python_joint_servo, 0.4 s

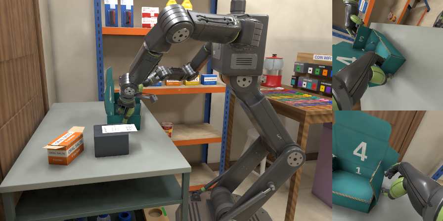R joints 28 41 -55 115 -1 -51 78, 505 -96 84, 38 37 -85, 92 -4 39, 38, tips 17 22 124, 23 75 125, 7 75 126, -10 40 67, -21 39 60. L joints 97 35 -139 90 -20 16 71, 497 140 23, 32 -1 -95, 8 100 2, 3, tips 17 -35 125, 24 -54 124, 5 -52 123, -10 -44 56, -22 -41 51. Torso joints 422. Base. Camera 343 1208 372, -2 -97 -26, -100 2 2
right.servo_j([0.496, 0.711, -0.954, 2.013, -0.023, -0.888, 1.368])
right.gripper.move(0.038)
right.move_thumb(0.017, 0.022, 0.124)
right.move_index(0.023, 0.075, 0.125)
right.move_middle(0.007, 0.075, 0.126)
right.move_ring(-0.010, 0.040, 0.067)
right.move_little(-0.021, 0.039, 0.060)
left.servo_j([1.689, 0.617, -2.422, 1.568, -0.347, 0.283, 1.246])
left.gripper.move(0.003)
left.move_thumb(0.017, -0.035, 0.125)
left.move_index(0.024, -0.054, 0.124)
left.move_middle(0.005, -0.052, 0.123)
left.move_ring(-0.010, -0.044, 0.056)
left.move_little(-0.022, -0.041, 0.051)
torso.move(0.422)
base.move(0.000, 0.000, 0.000)

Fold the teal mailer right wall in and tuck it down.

right.servo_j([0.522, 0.757, -1.013, 1.962, -0.050, -0.667, 1.268])
right.gripper.move(0.051)
right.move_thumb(0.011, 0.009, 0.125)
right.move_ring(-0.010, 0.040, 0.066)
left.servo_j([1.634, 0.631, -2.386, 1.535, -0.342, 0.306, 1.219])
left.gripper.move(0.000)
left.move_thumb(0.019, -0.065, 0.112)
left.move_index(0.021, -0.044, 0.120)
left.move_middle(0.005, -0.043, 0.119)
left.move_ring(-0.010, -0.043, 0.056)
left.move_little(-0.021, -0.041, 0.051)
